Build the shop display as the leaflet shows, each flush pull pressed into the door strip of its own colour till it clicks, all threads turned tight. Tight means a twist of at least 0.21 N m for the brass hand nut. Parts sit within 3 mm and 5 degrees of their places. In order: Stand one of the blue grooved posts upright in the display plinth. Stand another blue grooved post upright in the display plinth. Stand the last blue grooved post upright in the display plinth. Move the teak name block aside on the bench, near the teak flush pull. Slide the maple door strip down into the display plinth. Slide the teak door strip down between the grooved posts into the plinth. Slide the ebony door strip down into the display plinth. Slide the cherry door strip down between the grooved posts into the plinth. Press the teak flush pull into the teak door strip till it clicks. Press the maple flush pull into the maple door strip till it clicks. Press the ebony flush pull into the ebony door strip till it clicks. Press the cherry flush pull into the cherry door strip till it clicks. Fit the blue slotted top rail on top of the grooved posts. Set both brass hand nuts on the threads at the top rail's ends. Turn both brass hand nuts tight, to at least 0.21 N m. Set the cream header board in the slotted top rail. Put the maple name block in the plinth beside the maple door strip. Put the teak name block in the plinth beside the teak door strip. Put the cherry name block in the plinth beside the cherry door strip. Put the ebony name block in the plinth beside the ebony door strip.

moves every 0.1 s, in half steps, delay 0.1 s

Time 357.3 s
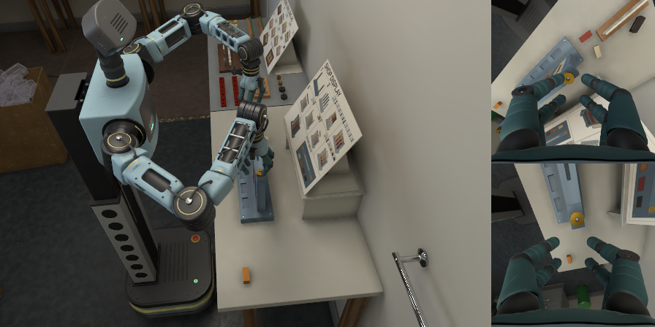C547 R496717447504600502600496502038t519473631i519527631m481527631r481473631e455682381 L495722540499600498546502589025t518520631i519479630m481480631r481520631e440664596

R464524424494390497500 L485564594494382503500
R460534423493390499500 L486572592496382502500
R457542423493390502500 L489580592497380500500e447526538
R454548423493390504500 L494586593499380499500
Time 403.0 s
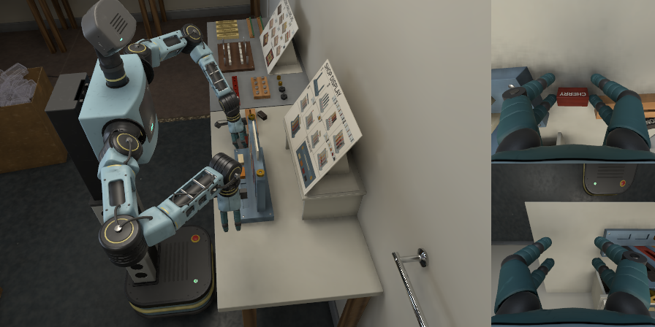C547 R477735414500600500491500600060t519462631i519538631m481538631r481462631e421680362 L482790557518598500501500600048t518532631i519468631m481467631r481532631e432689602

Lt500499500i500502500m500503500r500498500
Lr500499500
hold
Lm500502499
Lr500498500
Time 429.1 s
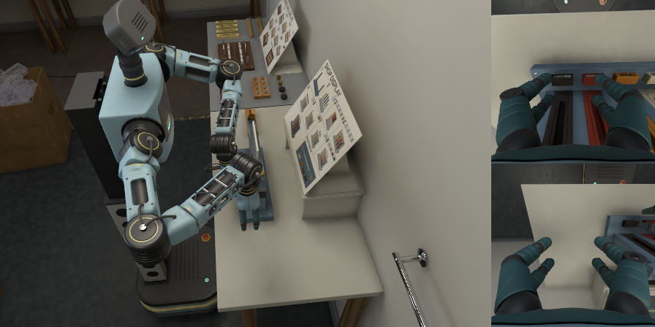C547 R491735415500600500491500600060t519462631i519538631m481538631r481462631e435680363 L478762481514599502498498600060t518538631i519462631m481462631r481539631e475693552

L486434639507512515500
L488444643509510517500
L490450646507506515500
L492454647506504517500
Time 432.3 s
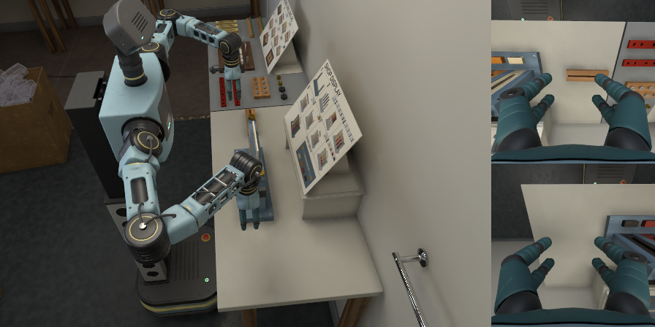C547 R491735415500600500491500600060t519462631i519538631m481538631r481462631e435680363 L477735574500600501492499600060t518538631i519462631m481462631r481539631e413677616

hold
hold
hold
hold
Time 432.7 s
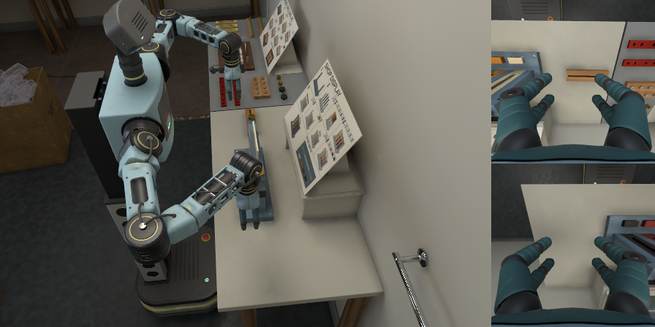C547 R491735415500600500491500600060t519462631i519538631m481538631r481462631e435680363 L477735574500600501492499600060t518538631i519462631m481462631r481539631e413677616

done
